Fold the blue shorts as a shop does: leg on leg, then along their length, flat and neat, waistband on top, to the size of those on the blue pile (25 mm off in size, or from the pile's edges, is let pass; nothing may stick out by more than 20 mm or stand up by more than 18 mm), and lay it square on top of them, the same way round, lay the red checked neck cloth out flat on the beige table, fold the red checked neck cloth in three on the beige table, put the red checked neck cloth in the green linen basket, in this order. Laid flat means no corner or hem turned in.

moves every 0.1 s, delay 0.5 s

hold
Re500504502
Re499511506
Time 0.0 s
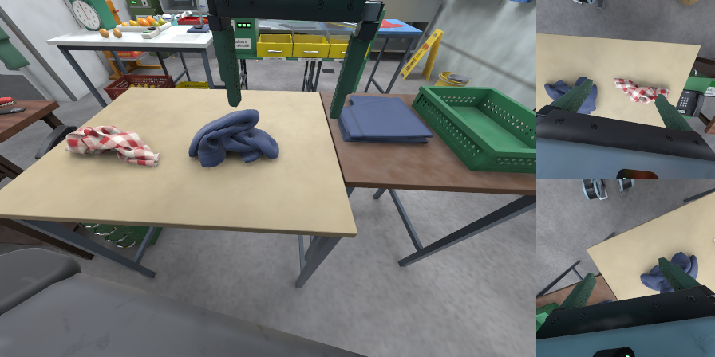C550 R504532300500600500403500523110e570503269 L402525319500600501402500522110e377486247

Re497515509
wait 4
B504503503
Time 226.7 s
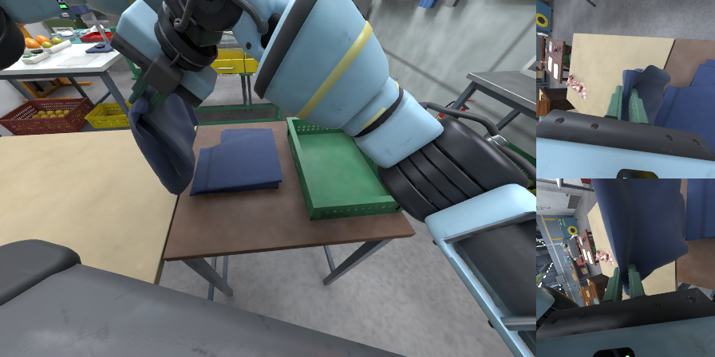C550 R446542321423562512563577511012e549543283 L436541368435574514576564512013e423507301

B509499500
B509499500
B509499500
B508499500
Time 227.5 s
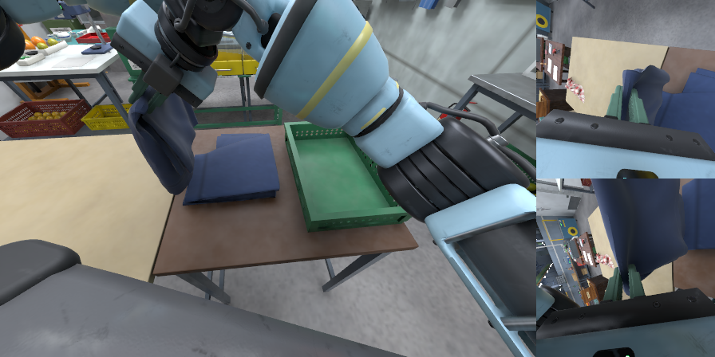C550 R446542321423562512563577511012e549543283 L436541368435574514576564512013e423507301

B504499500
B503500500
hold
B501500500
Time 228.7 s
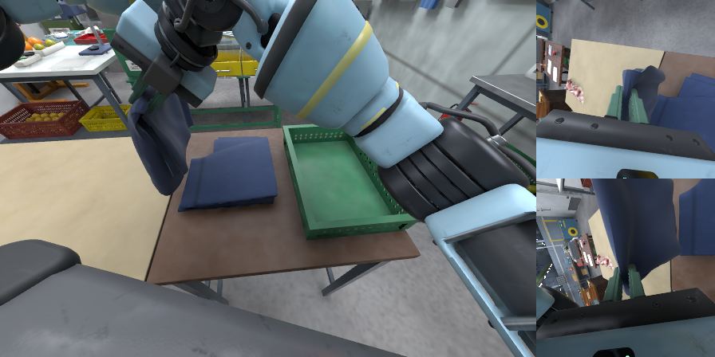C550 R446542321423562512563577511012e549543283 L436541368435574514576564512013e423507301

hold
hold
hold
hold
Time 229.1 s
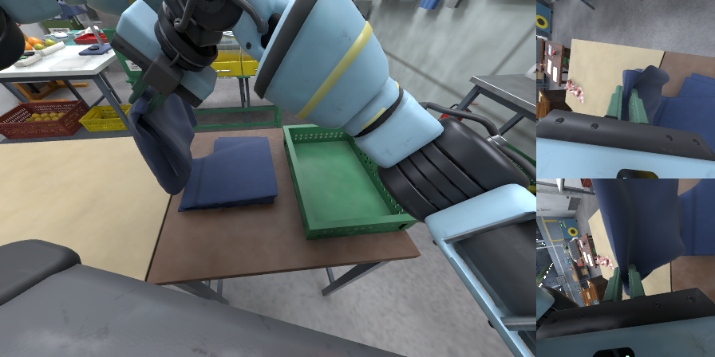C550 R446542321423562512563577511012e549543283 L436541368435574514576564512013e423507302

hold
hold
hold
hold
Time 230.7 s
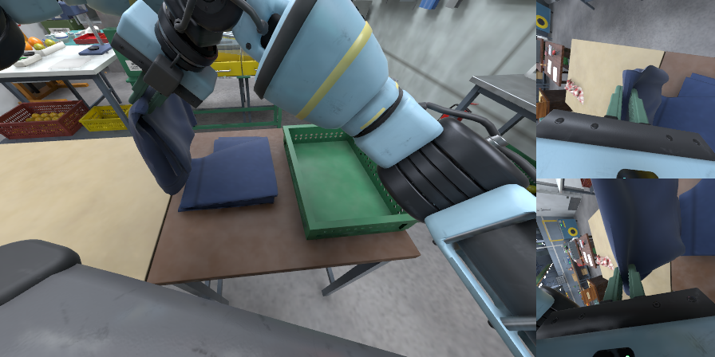C550 R446542322423562512563577511012e549543283 L436541368435574514576564512013e423507302

R500513501500501499500 L501513502500501500500
R501525503500502497500 L502526504500503500500
R501530504499503497500 L504531505500503500500
R501526503499503497500 L506527504500503500500
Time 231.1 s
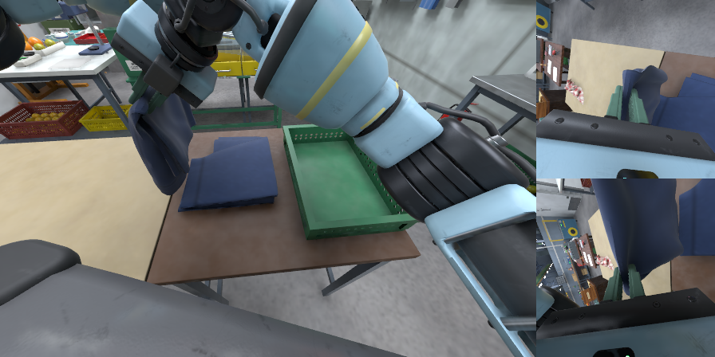C550 R446542322423562512563577511012e549543283 L436541368435574514576564512013e423507302

R501524502500503497500 L509524503500504500500
R503522502500502497500 L510522503
R508519501500501496500 L514520502500502499500
R515518502500500496500 L518518502500501497500e511506504
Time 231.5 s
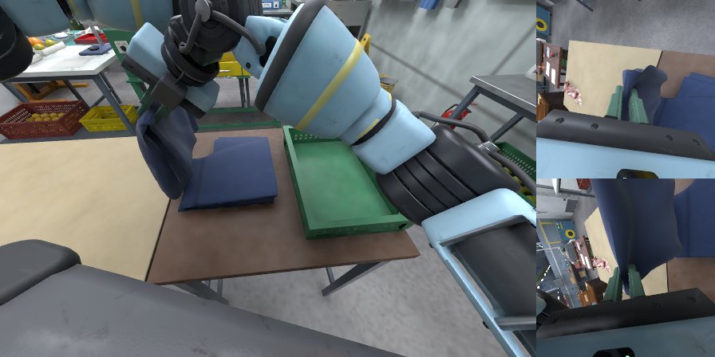C550 R446551323425565514566575509012e550547283 L437550369435574516576564510013e422511303

R522516502499500496500 L523516502500501497500e516505504
R527515502499499495500 L526514502501500497500
R528514502500499495500 L527514502500500496500
R526514502500499495500 L525515502500500496500
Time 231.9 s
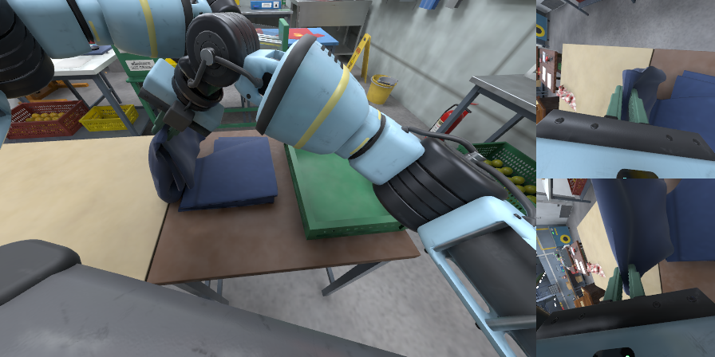C550 R448561323429568516570571507012e551550283 L441560371436575518577564507013e423515305

R524514503499499495500 L524515502500500496500
R524514503499499495500 L524514502500499496500
R524516502500500495500 L524515502499499496500
R523516502500500495500 L524516502500500496500
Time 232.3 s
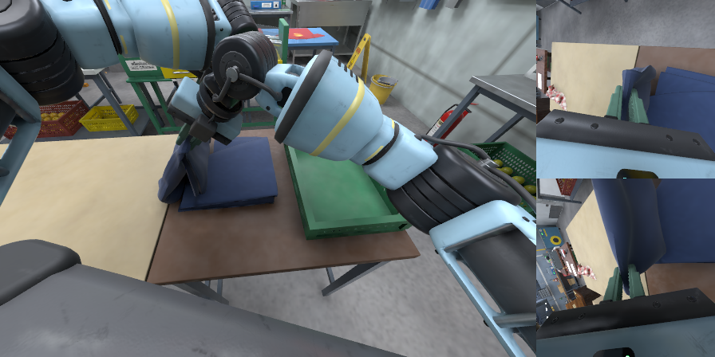C550 R458567324433573515574566507012e559553283 L452566371440578519580560507013e430518307

R523517502499499494500 L522517502500500495500
R522518502499499494500 L521518502500500495500
R521519502500499494500 L521519501499500495500
R520518502500500495500 L520518501500500495500
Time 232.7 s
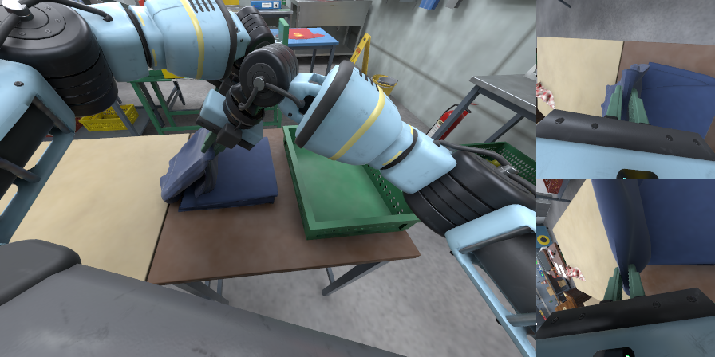C550 R469574325439578514579561507012e566555282 L462573372445581517583555508013e438523309

R513511501500500497500 L513511501500500497500
hold
L500500500
hold
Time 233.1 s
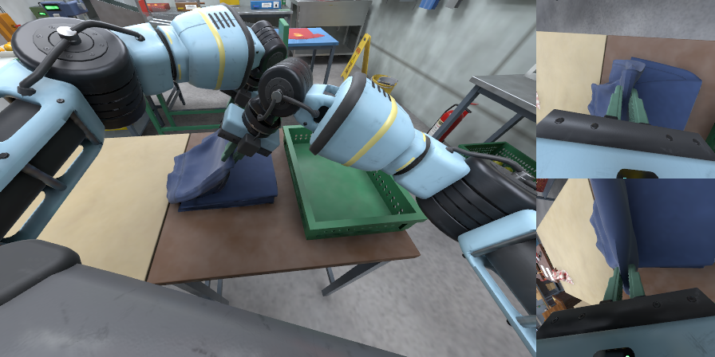C550 R478582326446583513584554508012e571557281 L471581373450585517587549507013e445529309

hold
R500500500
hold
hold
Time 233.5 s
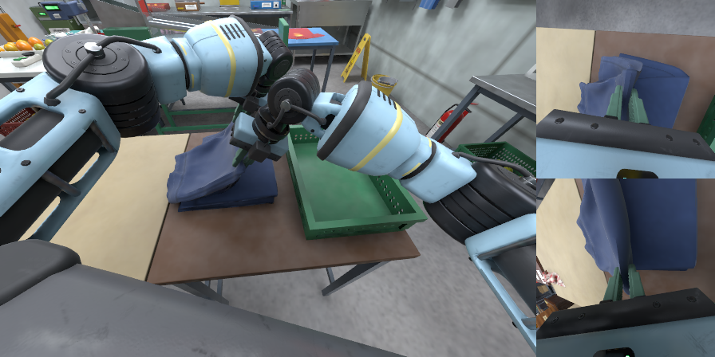C550 R481585326448584513585552508012e573558281 L475583373453586517588547507013e447531309

hold
R505505500500500498500e501500500 L506505500500500498500e506500499
R511510500500500496500e504502499 L511510501500499497500
R514513501500500496500 L514513501500499497500
R514513501499499496500 L514513500500500496500
R514514501499499495500 L513513500500500496500
R513514500500500495500 L513513501500500496500
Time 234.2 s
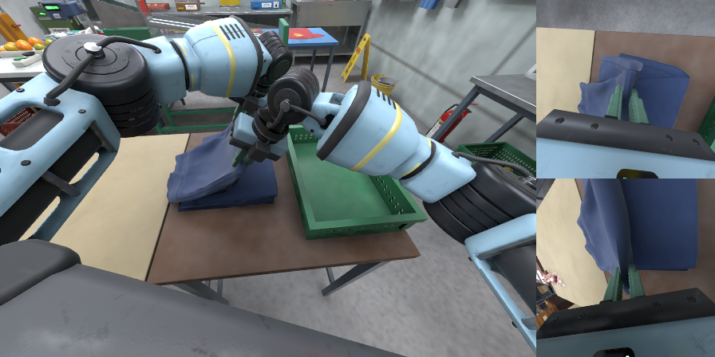C550 R481585326448584513585551508012e574558281 L475584373453587517588547507013e448531309

R512513500500500495500 L514513501500500496500
R513513501500500495500 L514514501500500496500
R513514502499500495500 L513514501500500495500
R513514501499500495500 L512514501499500495500
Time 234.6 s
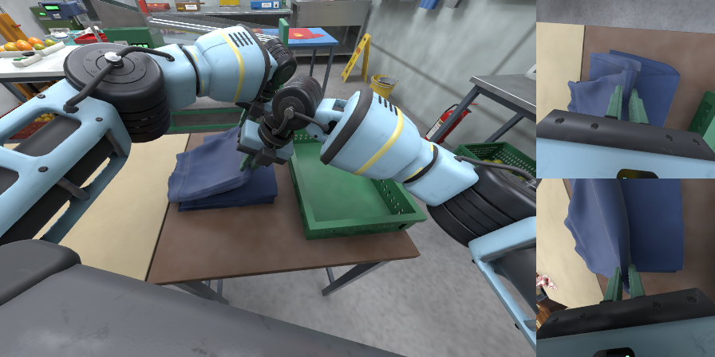C550 R487590327453588512588546508012e576559280 L480589374457589516590542508013e452534309

R513514501499499495500 L512514501499500495500
R513514501499499494500 L513514501500500495500
R513514501499500494500 L513514501500500494500
R511512501499500495500 L511513501500500495500
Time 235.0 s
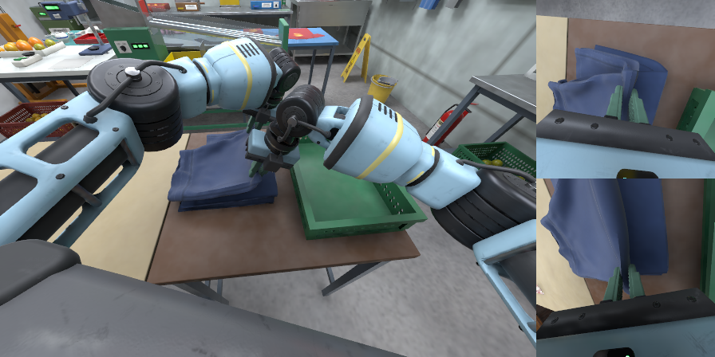C550 R492596327460591512591540508012e578560279 L486595374462591516593537508013e456538308

R507508501 L507509501500500497500
R503504501500500498500
L502501500500500499500
hold
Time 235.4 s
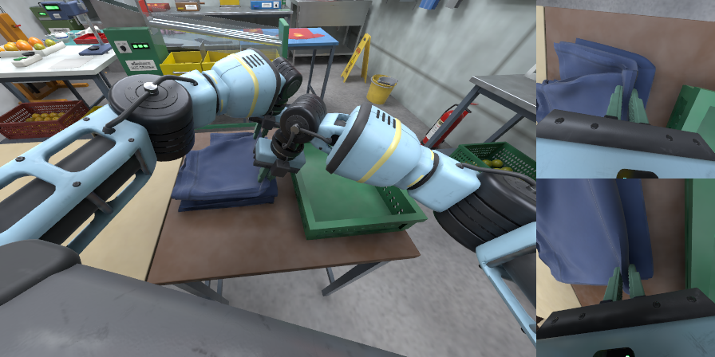C550 R498602327467594510594532508012e579561279 L491601375469594515595530508013e459543308

hold
hold
hold
hold
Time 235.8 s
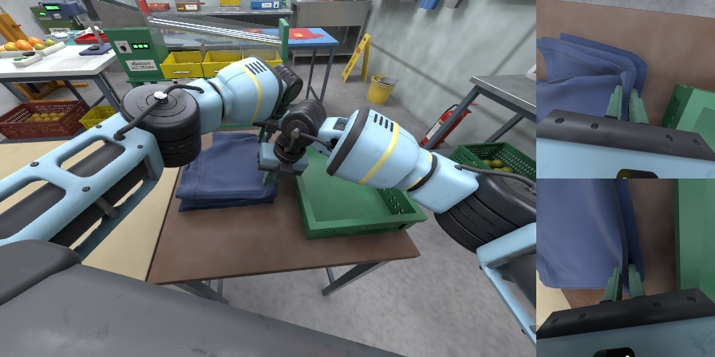C550 R500605328470595509595529508012e579561279 L494604375472595515596527508013e460544308

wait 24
R502501500500500500500
hold
hold
hold
hold
hold
hold
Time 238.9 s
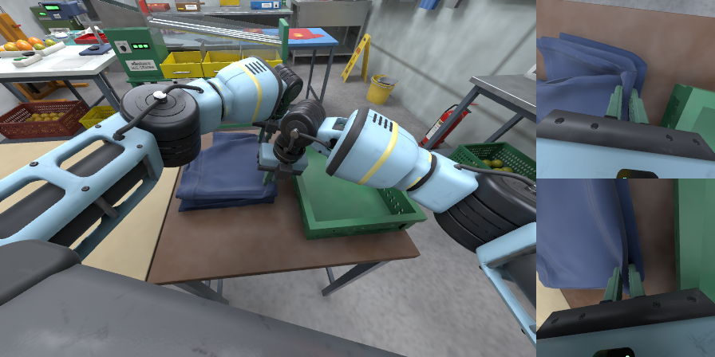C550 R500605328470595510595529508012e579561279 L494604375473595515596526509013e460544308

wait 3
R501501501500500499500 L501501501
R503501504500500497500 L503500504500500498500
R505500507500500496500 L505500506500500497500
L504501505
hold
R501501501501500499500
hold
hold
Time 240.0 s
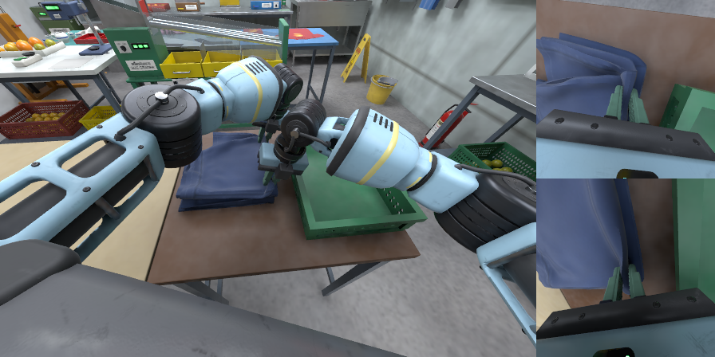C550 R501605329472595509596527508012e578560279 L494604376474595515596525509013e462545307

R502501501500500497520 L502501502500500497519
R504501502500500494500 L504501502501500494500
R504501502501500493500 L505500502501500494500
R504500501501501493500 L504499501501500494500
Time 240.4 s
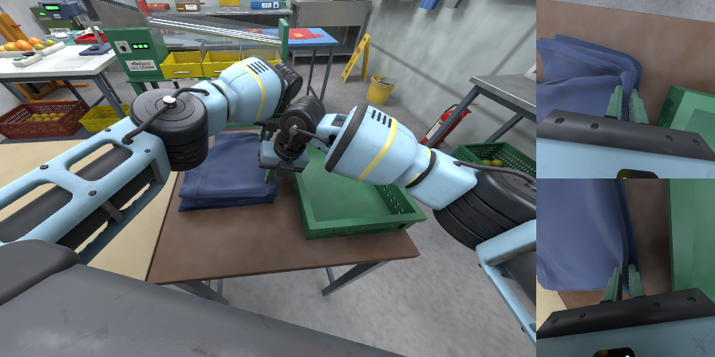C550 R502604329473596510596526509012e578559279 L495604376475596515597524509013e463545306

R505500500501500493500 L505499500501500493500
R505500500500500493500 L505499501501500493500
R505498500500500493500 L505498501500500493500
R505497501501500493500 L504498500500500494500
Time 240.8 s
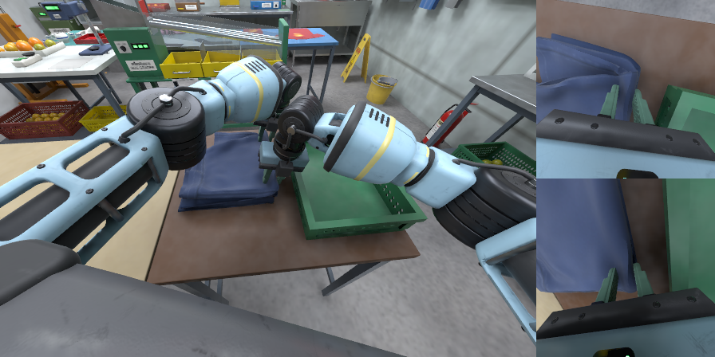C550 R503605330479597510597521509032e576558280 L496604377480597516598519509032e460544307

L503498500500500496500
R501500500500500498500
hold
hold
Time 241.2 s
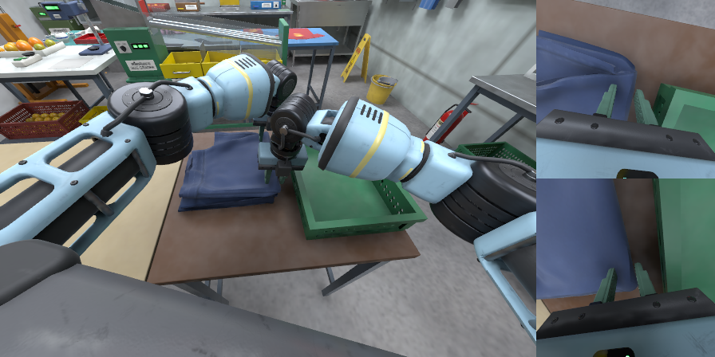C550 R505605330489599511599511509032e574555281 L498603377489598517599510509032e455544309

R500491500500500499500 L500492500500500499500e497492500
R501482499 L501483500501500498500
R501478499501500498500 L501477500501500498500
R501479499501500497500 L501479499500500498500
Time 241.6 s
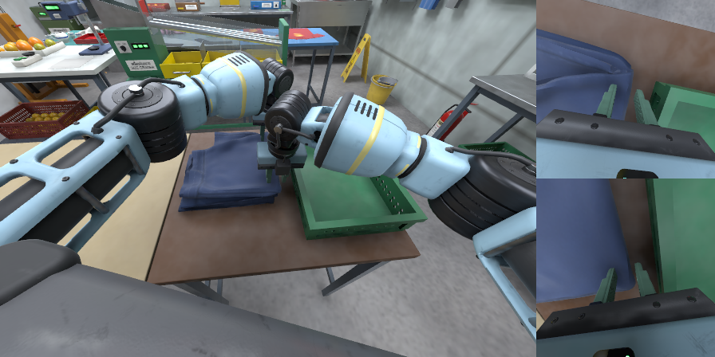C550 R506604330494599511599505509032e573554281 L499603377494598517599505509032e453543309

R500478500 L501479500500500498500
R501480500500500498500 L500481500500500498500
R501488500 L501487500
hold
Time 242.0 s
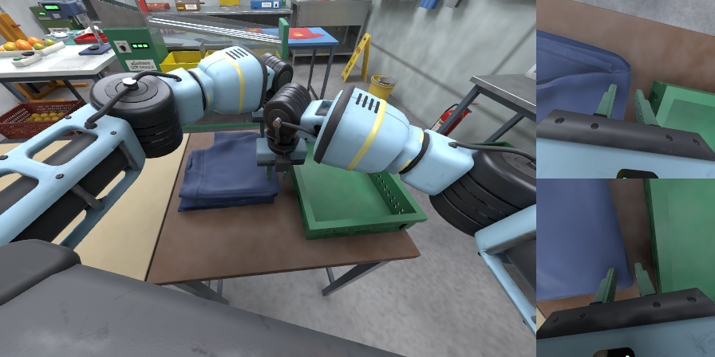C550 R506599330495599512600504509032e573550282 L499598377495598518600503509032e451539310

R500500500
hold
L497500499500499500514
L481502497498494499500
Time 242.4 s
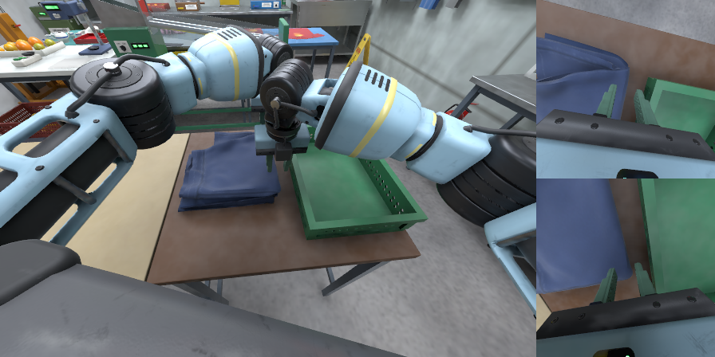C550 R506590330499599512600500509032e571545282 L499589377498598518600500509032e450536310

L465503496497489499500
L460506496497487499500e462497503
L464508495497486499500e468499502
L471510495496486499500e474502499
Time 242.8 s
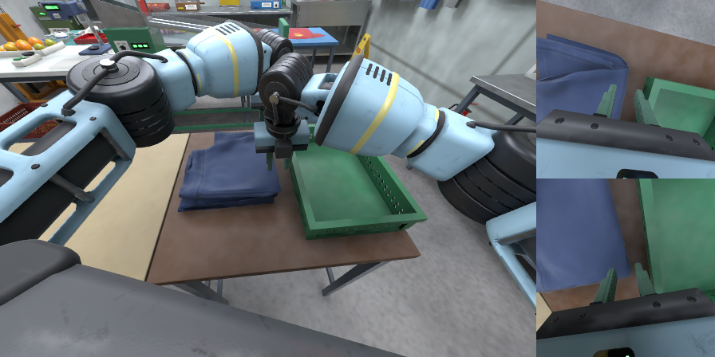C550 R506590330499599512600500509032e571545282 L500589377498598518600500509032e449535310

L476512495496486499500e481505500
L481514496496487499500e487506500
L487516496497489499500
L492522497498493499500
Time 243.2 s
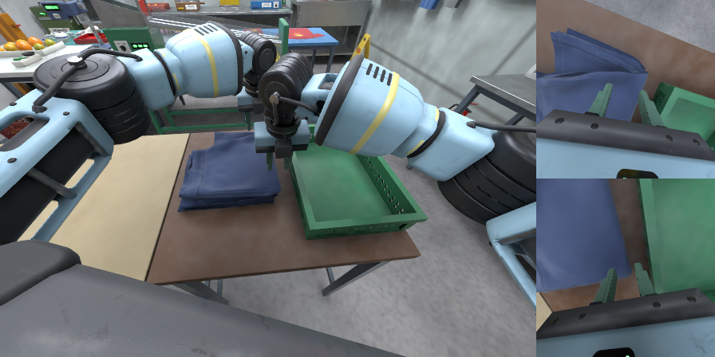C550 R506590329499599512600500509032e571545282 L486590375497599514597499524046e435535311

L496526497
L498517499
L499507500
hold
